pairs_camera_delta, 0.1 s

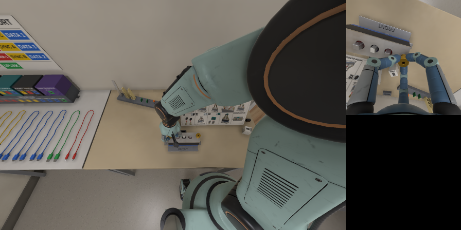R -14 108 611, 0 54 84, -98 -18 12, 16, tips 0 -15 145, 15 6 145, -14 10 145. Base. Head 0 58. Camera 705, 0 -53 -85

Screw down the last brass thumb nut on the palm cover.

position x=+0 y=-1 z=+0 rotation rx=+0.0 ry=+14.6 rz=+23.4 grip=+4 thumb thumb_x=+0 thumb_y=+27 thumb_z=-17 index index_x=-36 index_y=-15 index_z=-28 middle middle_x=+32 middle_y=-21 middle_z=-28 | base forward=+0 left=+0 turn_left=+0.0
